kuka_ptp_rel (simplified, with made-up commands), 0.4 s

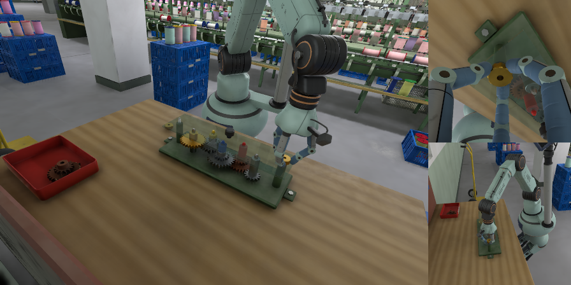R joints -47 25 92 -9 57 121, 348 375 110, 0 0 -100, 34 -94 0, 24, tips 0 -19 145, 19 6 145, -14 14 145. Torso joints 227. Base. Camera 841 449 446, -72 -42 -55, -54 84 8

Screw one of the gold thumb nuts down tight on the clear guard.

PTP_REL {A1 -0.06, A2 -0.11, A3 0.16, A4 0.01, A5 -0.06, A6 2.71}
GRIP(26.9)
SET_thumb({thumb_x 1.0, thumb_y -0.9, thumb_z 0.9})
SET_index({index_x -0.5, index_y 2.7, index_z 0.9})
SET_middle({middle_x -2.2, middle_y -3.0, middle_z -0.6})
